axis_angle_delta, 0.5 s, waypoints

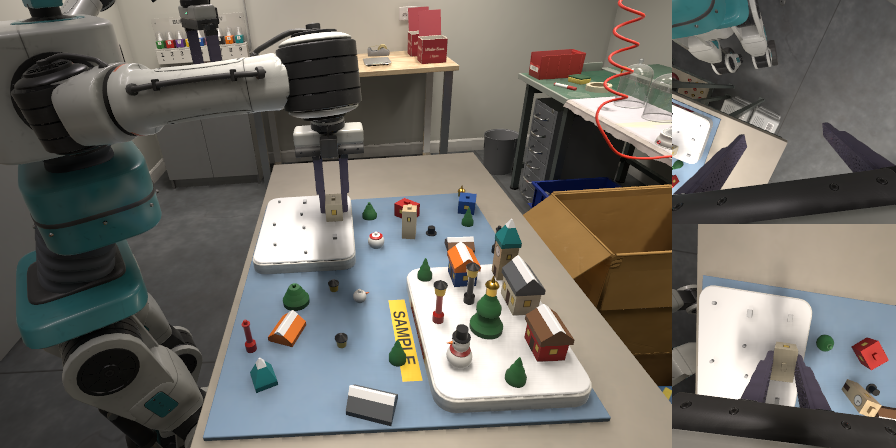R 445 -189 58, 0 0 -100, 84 -54 0, 33. L 373 235 263, 0 0 -100, 0 100 0, 128. Base. Camera 42 -856 473, 45 74 -51, 83 -55 -6

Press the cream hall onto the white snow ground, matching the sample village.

right position: 0.0 0.0 0.1; rotation: -0.20 -0.02 -0.98 0.2; gripper: 4.8
left position: 0.0 0.0 0.1
base: 0.0 0.0 0.0
